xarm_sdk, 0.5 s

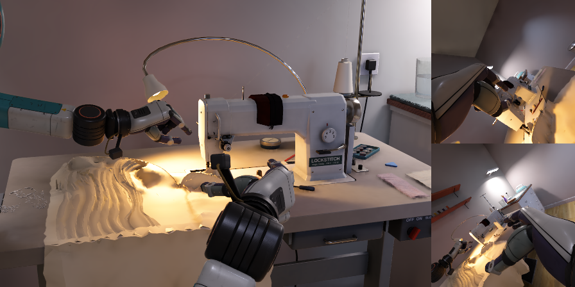R 539 -41 244, -2 99 -17, 99 4 13, 93, tips 15 -10 122, 21 103 119, 4 105 123, -13 105 119, -28 101 98. L 625 438 176, 78 19 -60, -63 28 -73, 0, tips 15 -31 122, 21 -64 123, 6 -29 81, -8 -26 74, -18 -28 68. Camera 181 -726 532, 40 87 -29, 91 -41 1
right.set_servo_cartesian([538.8, -41.4, 244.5, 143.4, -77.8, 128.4])
right.set_gripper_position(850)
right.move_thumb(14.8, -9.7, 122.0)
right.move_index(21.3, 103.4, 119.1)
right.move_middle(3.9, 105.1, 122.9)
right.move_ring(-12.6, 105.4, 119.5)
right.move_little(-28.4, 101.5, 98.4)
left.set_servo_cartesian([624.9, 438.4, 175.8, -129.4, 19.3, -91.8])
left.set_gripper_position(4)
left.move_thumb(15.1, -30.8, 122.0)
left.move_index(21.0, -63.7, 122.8)
left.move_middle(5.5, -28.7, 81.2)
left.move_ring(-8.2, -25.6, 74.2)
left.move_little(-18.0, -28.0, 67.8)

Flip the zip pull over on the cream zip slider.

right.set_servo_cartesian([538.8, -41.7, 244.3, 143.4, -77.8, 128.4])
left.set_servo_cartesian([630.2, 453.0, 134.9, -143.3, 18.7, -82.7])
left.set_gripper_position(3)
left.move_thumb(15.0, -30.9, 122.0)
left.move_index(21.0, -63.8, 122.8)
left.move_middle(5.6, -28.2, 81.8)
left.move_ring(-8.7, -25.6, 73.9)
left.move_little(-16.4, -28.8, 67.5)
